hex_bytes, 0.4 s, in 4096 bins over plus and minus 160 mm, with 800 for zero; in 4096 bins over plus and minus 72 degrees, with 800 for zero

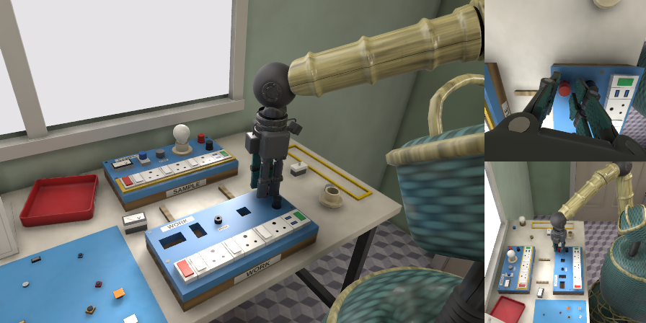R 75 433 618, 0 100 -1, 32 -1 -95, 27. Camera 509, 3 52 85, 100 -5 0

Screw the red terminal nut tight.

7F57F47ED804808388C26
